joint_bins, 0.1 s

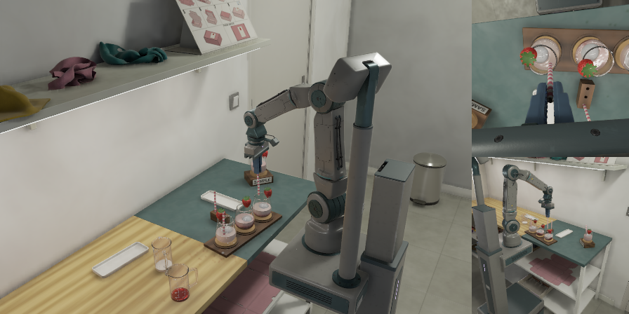R joints 22 -1 8 123 -4 58 -10, 396 -92 245, -1 -5 -100, 2 100 -5, 7. Torso joints 529. Base. Camera -399 1248 1015, 51 -76 -42, -84 -55 -2

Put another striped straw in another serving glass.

128 128 128 128 128 128 128 19 128 128 128 128
